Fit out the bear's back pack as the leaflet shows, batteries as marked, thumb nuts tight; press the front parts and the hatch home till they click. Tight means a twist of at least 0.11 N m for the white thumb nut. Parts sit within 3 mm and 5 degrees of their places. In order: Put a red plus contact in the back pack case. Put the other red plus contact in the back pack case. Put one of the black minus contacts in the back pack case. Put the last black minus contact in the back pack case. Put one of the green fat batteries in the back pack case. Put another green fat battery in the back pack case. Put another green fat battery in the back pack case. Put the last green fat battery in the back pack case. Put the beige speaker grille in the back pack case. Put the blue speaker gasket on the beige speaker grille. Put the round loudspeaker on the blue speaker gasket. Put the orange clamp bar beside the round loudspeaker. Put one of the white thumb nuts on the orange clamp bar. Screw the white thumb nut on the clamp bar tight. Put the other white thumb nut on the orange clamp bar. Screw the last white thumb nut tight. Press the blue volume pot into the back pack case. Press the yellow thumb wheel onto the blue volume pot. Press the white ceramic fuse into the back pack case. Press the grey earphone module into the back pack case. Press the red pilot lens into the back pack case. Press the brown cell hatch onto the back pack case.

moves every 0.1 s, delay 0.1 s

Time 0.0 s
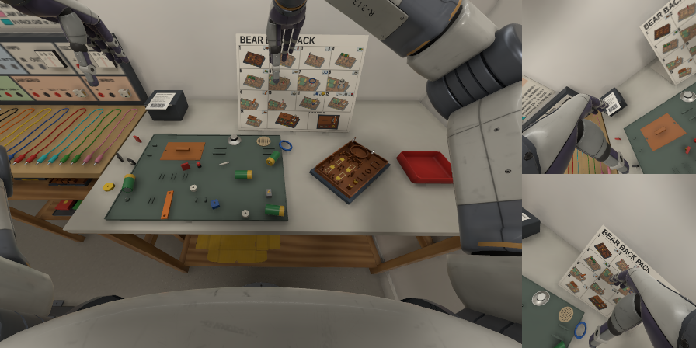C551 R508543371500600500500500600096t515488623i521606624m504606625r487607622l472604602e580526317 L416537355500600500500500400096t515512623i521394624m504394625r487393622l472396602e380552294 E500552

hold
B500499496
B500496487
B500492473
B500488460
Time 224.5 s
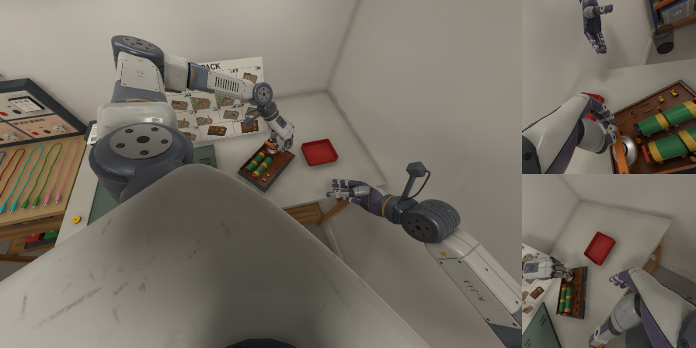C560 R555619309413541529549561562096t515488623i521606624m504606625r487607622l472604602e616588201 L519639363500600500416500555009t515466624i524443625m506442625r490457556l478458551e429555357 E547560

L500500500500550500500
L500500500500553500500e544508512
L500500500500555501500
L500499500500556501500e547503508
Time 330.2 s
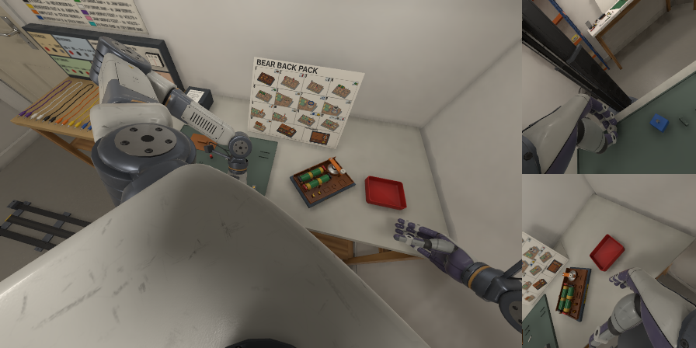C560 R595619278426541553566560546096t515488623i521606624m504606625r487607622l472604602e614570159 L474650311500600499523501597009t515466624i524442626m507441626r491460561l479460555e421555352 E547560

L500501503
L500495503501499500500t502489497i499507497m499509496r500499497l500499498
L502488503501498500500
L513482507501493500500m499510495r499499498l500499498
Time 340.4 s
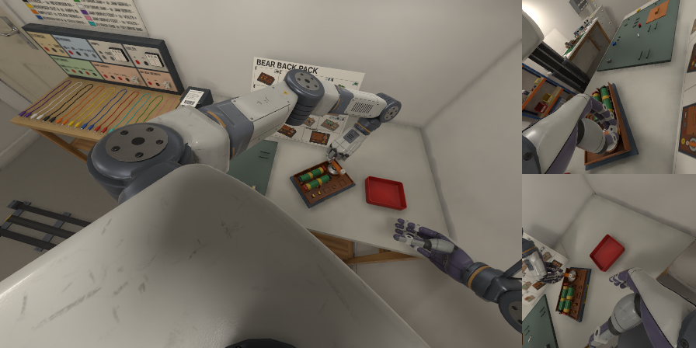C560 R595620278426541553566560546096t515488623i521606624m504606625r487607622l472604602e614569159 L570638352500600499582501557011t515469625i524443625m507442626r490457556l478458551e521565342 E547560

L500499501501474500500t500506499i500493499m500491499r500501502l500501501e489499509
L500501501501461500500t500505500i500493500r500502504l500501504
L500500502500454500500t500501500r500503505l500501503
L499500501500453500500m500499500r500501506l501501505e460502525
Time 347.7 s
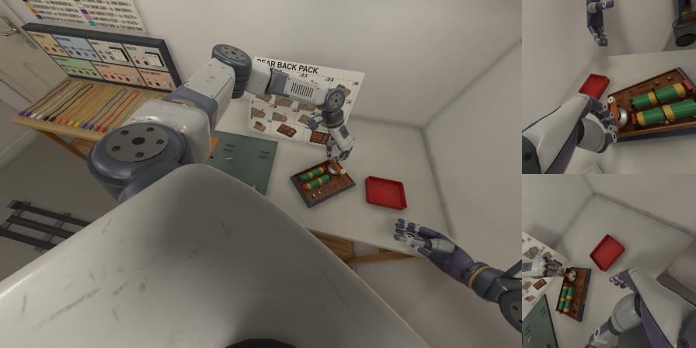C560 R595619278426541553566560546096t515488623i521606624m504606625r487607622l472604602e614569159 L570639352500600500434500575008t516465624i524443625m507442625r490457556l478458551e481563362 E547560

L501499500500545501500
L501500499500547501500t497483494m499508497e548503480
L501500499500548501500
L500499499500548501500
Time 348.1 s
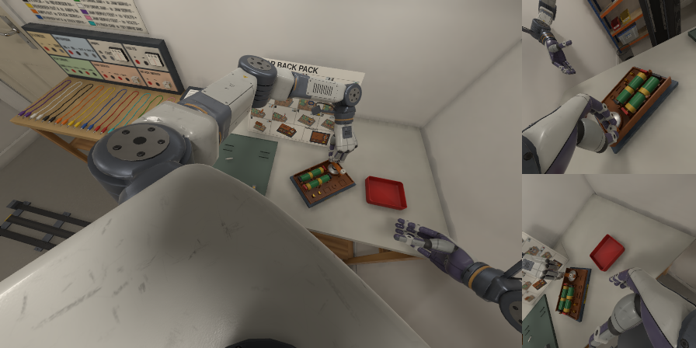C560 R595619278426541553566560546096t515488623i521606624m504606625r487607622l472604602e614569159 L570639352501600500490500600008t516465624i524443625m506442625r490457556l478458551e498565356 E547560

L500499499501549501500
L501499499501549501500e540496473
L501499498501548501500
L500499498501545501500
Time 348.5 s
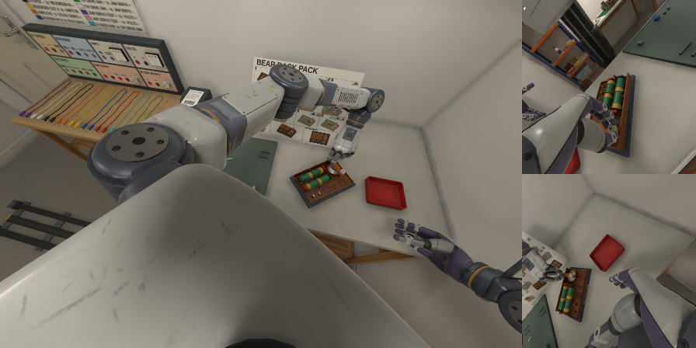C560 R595620278426541553566560546096t515488623i521606624m504606625r487607622l472604602e614569159 L570639352502600499555500584008t516465624i524443625m506441626r490457556l478458551e515565346 E547560

L500499498501529502500
hold
hold
L499499499500501501500
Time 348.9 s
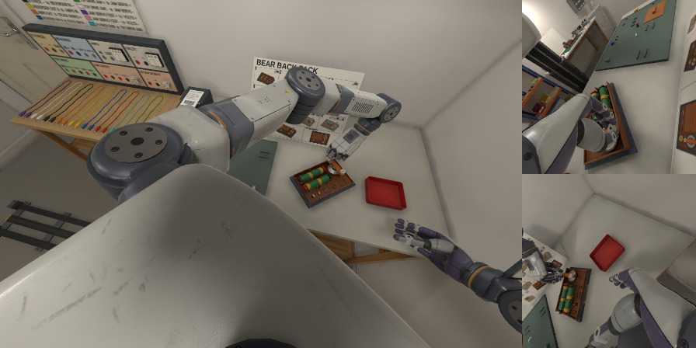C560 R595620278426541553566560546096t515488623i521606624m504606625r487607622l472604602e614569159 L571639352501600500584500554008t516465624i524443625m506441626r490457556l478458551e521564342 E547560

hold
hold
hold
hold
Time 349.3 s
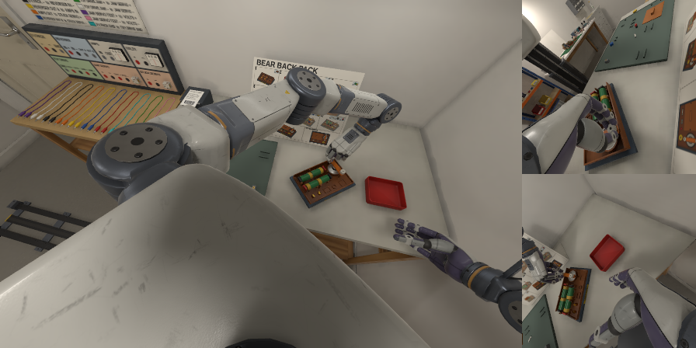C560 R595620278426541553566560546096t515488623i521606624m504606625r487607622l472604602e614569159 L571639352501600499584500554008t516465624i524443625m506441626r490457556l478458551e522564341 E547560

L499498498501498500500t497488496i499505498m500506497
L499497499501496500500t499496499i500502499m500502499
L499497499500492501500t500501500i500499500m500499500
L500498499500487501500t500503500i500497500m500497500
L500499499500473501500t500504500i500495500m500495500e490500508
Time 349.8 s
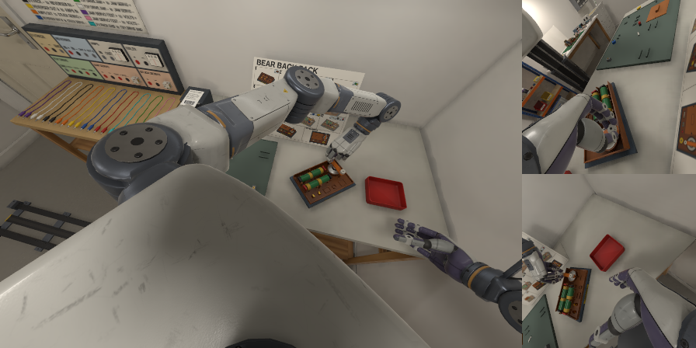C560 R595620278426541553566560546096t515488623i521606624m504606625r487607622l472604602e614569159 L571639352501600500581500558011t516466625i524442625m506440626r490457556l478458551e521564342 E547560

L499500500500459500500t500506500i500492500m500493500r500502504l501502504
L498500501500452500500m500496500r500501503l500501503
L498500501500451500500t500502500i499497501r500502506l501502506e460501527
L498500500500451500500r500501504l500501503
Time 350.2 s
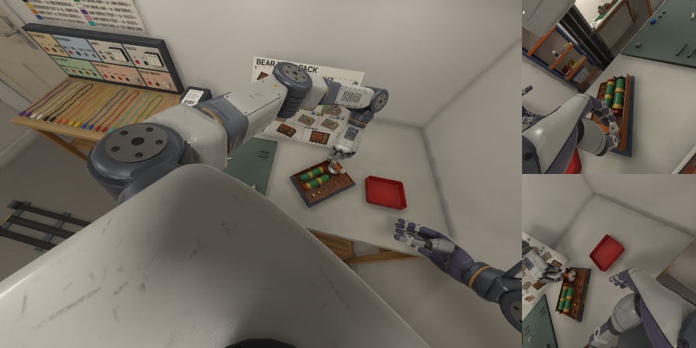C560 R595619278426541553566560546096t515488623i521606624m504606625r487607622l472604602e614569159 L571638352501600500543500590024t516472625i524434625m506434626r490458559l478460553e513565349 E547560

L499500500499452500500i500501500r500500504l500500503
L499500500499452500500r500500502l500500502e452497522
L499500500500454500500t499500500r500500502
L499500500500456499500r500500502l501500501
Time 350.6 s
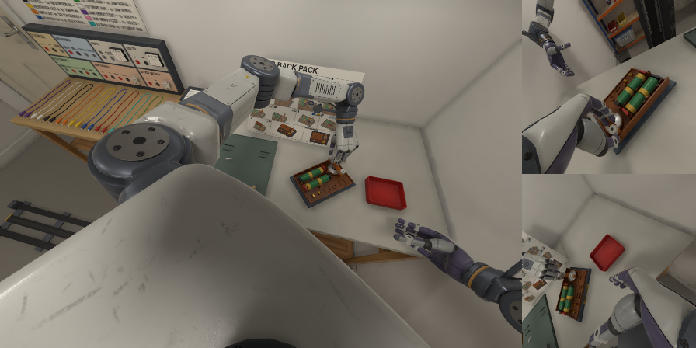C560 R595619278426541553566560546096t515488623i521606624m504606625r487607622l472604602e614569159 L571638352500600500477500597024t516473625i524434625m506434626r490459564l478460558e495565358 E547560

L499500500500459499500r500500502l501500501
L499500499499463499500r500501501
L500500499500466499500m501500499r500501501e476487506
L500500500500471499500l500500501
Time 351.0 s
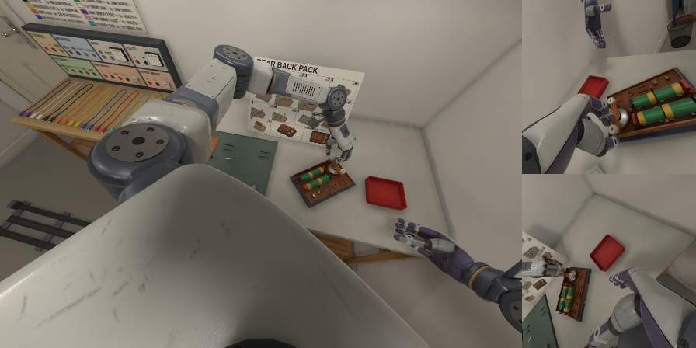C560 R595619278426541553566560546096t515488623i521606624m504606625r487607622l472604602e614569159 L571638352500600500427500569024t515473625i524434625m506434626r490459566l479461559e480562363 E547560

L500500500500475500500e491480504
L499500500500478500500
L500500500500480500500
L500500499500482500500
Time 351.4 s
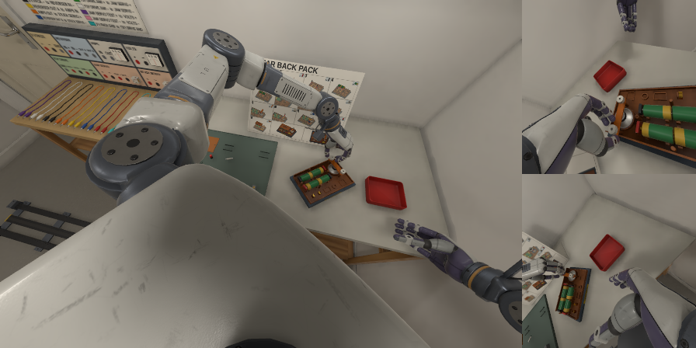C560 R595619278426541553566560546096t515488623i521606624m504606625r487607622l472604602e614569159 L571638352500600500407500537024t515473625i524434625m507434625r490460566l479461560e475555364 E547560

L500500499500484500500
L500500499500484500500
L500500500499484500500
L500500500499482500500
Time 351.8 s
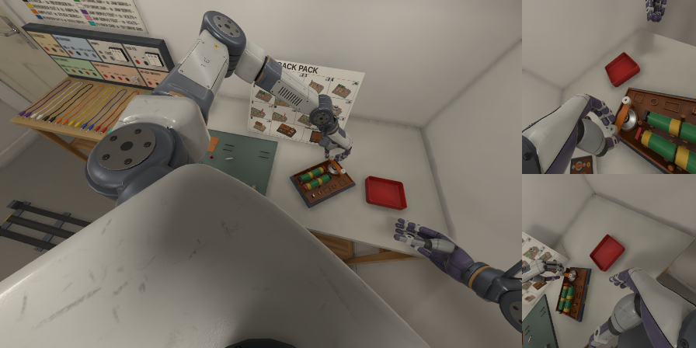C560 R595619278426541553566560546096t515488623i521606624m504606625r487607622l472604602e614569159 L570638352500600500401500514024t515473625i524434625m507434625r490460566l479461560e477548365 E547560

L500500500500480500500
L500500500500476500500
L500500501500473500500
L501500501500468500500e502518498
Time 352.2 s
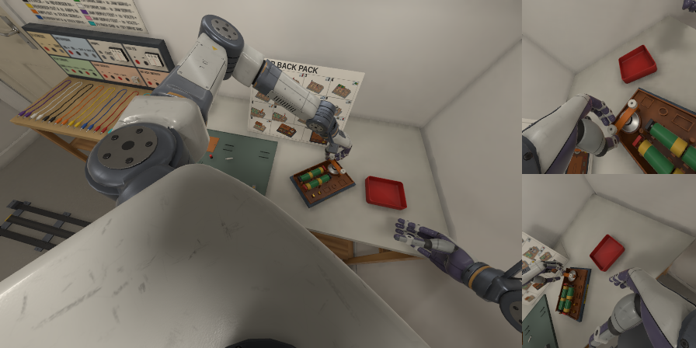C560 R595619278426541553566560546096t515488623i521606624m504606625r487607622l472604602e614569159 L570638351500600500401500486024t515473625i524434625m507434625r490460566l479461560e475551365 E547560

L501500500500464500500
L501500500501459500500
L501500500500454500500e526517493
L501500500500449500500
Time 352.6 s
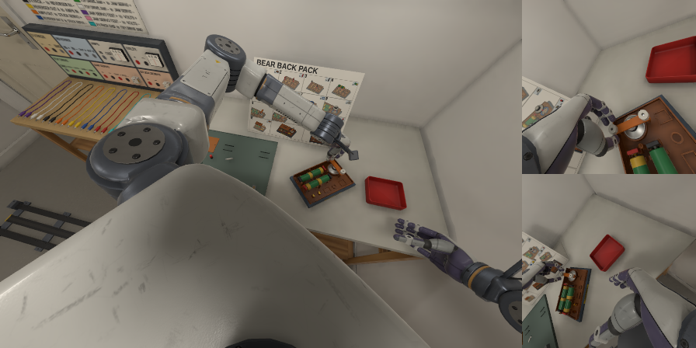C560 R595620278426541553566560546096t515488623i521606624m504606625r487607622l472604602e614569159 L571638352500600500420500440024t515473625i524434625m507434625r490460566l479461560e477559364 E547560

L501500500500445501500e541516487
L500501499500443501500
L501500499500443501500e543518480
L500501499500448501500
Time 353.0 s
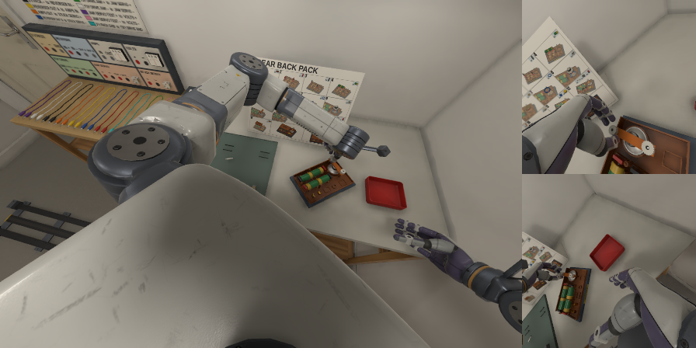C560 R595619278426541553566560546096t515488623i521606624m504606625r487607622l472604602e614569159 L571638352501600499483500401024t515473625i524434625m507434625r490460566l479461560e492566359 E547560

L500501499500455502500
L499501499500472502500
L500500499500489501500
L500500500
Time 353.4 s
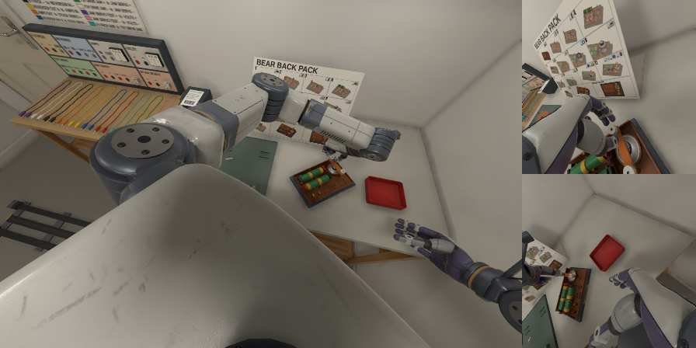C560 R595620278426541553566560546096t515488623i521606624m504606625r487607622l472604602e614569159 L571638352500600500543500409024t515473625i524434625m507434625r490460566l479461560e504573352 E547560

hold
hold
L500502500t500494500i500505500m500504500e500497501
L500503500
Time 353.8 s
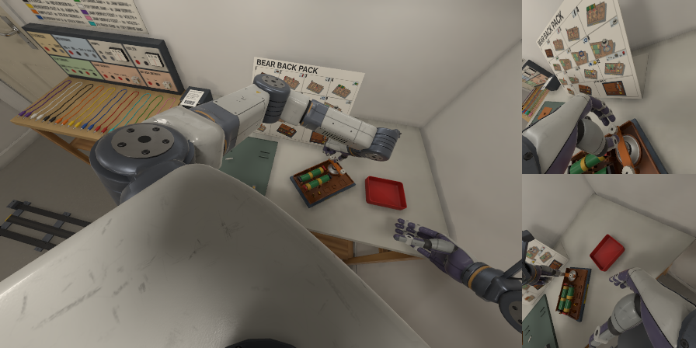C560 R595619278426541553566560546096t515488623i521606624m504606625r487607622l472604602e614569159 L571638352500600500544500410024t515473625i524434625m507434625r490460566l479461560e504573351 E547560

L500502500500501500500t500494500i500505500m500504500
L500501500t500499500i500505500m500504500
L500501500500502500500i500505500m500504500
L500501501500503500500i500505500m500505500
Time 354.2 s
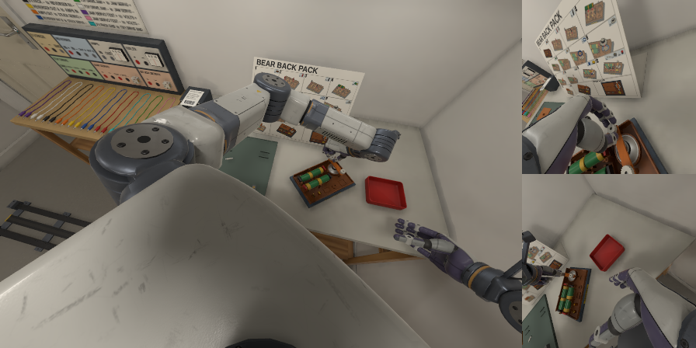C560 R595619278426541553566560546096t515488623i521606624m504606625r487607622l472604602e614569159 L571639352500600500543500410013t515468625i524440626m507439625r490460566l479461560e504572351 E547560

L500500500500508500500t500497499i499501500m499500500
L500500500500517500500t501490498i499503499m499502499r500500499l500500499
L500500500500531500500t502484495i498505497m499505497r500500497l500500497
L500500500500543500500t502481493i498509496m500507496l501500497e471484518
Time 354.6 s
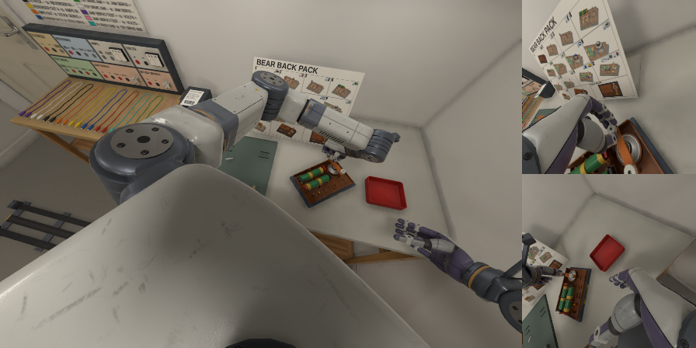C560 R595619278426541553566560546096t515488623i521606624m504606625r487607622l472604602e614569159 L571639352500600500531500405011t515467625i524442626m506440625r490460566l479461560e502571353 E547560

L499500500500550500500t501482494m500507497r500500497
L499499501500551500500r500500497l501499498
L500499501500550500500t499484494r500500497l500500498e462483515
L500499501499548499500r500500497l500500498
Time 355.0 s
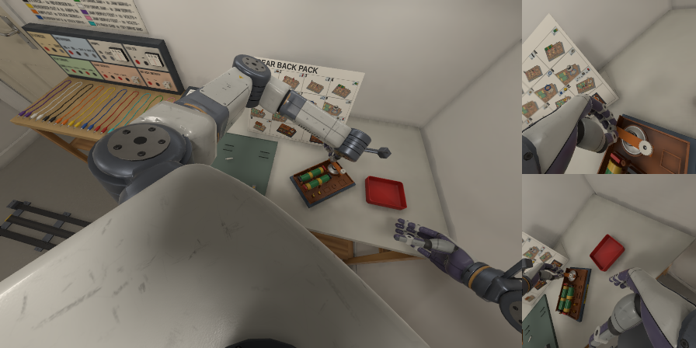C560 R595619278426541553566560546096t515488623i521606624m504606625r487607622l472604602e614569159 L571639352499600500467500405008t517465624i524443625m506441624r490460562l479460556e489566360 E547560

L500499500499544499500t498483494r500500497l500500498e470484509
L500499500500540499500
L500499501500536499500r500499498l500499498
L500500501500532499500e488484504
